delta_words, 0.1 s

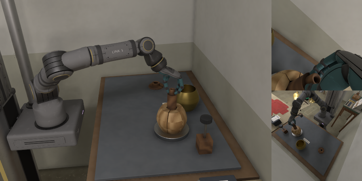R 121 485 918, 0 100 3, 99 1 -16, 16, tips 12 22 105, 18 51 106, 3 51 104. Base. Camera 694, -2 46 89, 100 5 0

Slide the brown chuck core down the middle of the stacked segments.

R down 29 tipaway 0 close 15t502514496i499491496m501497499 B500500500
